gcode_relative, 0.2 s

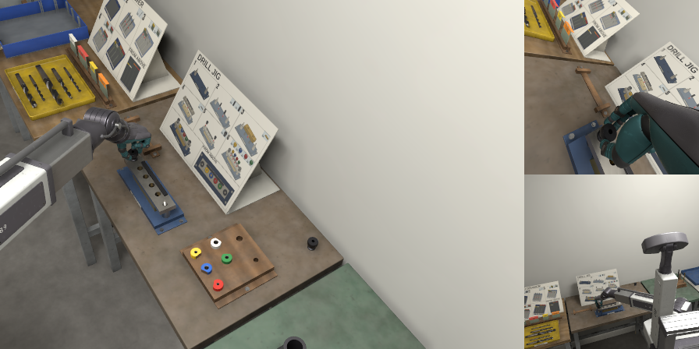R 545 508 92, -1 -1 -100, 79 62 -1, 22, tips 15 29 121, 25 66 123, 6 66 122, -8 28 67, -17 30 58. Base. Camera 361 -523 1093, 36 59 -72, 89 -44 9

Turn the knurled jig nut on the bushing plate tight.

G91 G1 X0.0 Y0.0 Z0.0 A-0.2 B0.1 C-22.3 S7.4
M100 (thumb) 0.9 0.0 -0.4
M100 (ring) 0.1 0.2 -2.4
